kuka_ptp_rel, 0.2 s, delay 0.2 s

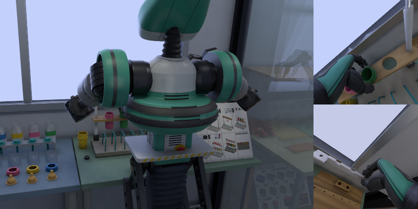R joints 39 51 -12 97 46 -77 15, 577 -384 339, 16 -1 -99, 99 -4 16, 3, tips 15 38 124, 24 55 126, 6 56 124, -10 43 56, -22 41 51. L joints 51 18 -58 85 20 -77 54, 571 24 164, 1 -1 -100, -100 0 -1, 64, tips 15 -7 124, 24 -86 125, 6 -86 125, -10 -40 65, -22 -40 59. Torso joints 355. Base. Camera -945 391 724, 89 -33 -31, -32 -94 6

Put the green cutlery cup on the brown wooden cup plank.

R: GRIP(0.0)
L: PTP_REL {A1 0.63, A2 0.04, A3 0.53, A4 0.79, A5 0.54, A6 -1.26, A7 -0.35}
L: GRIP(64.2)
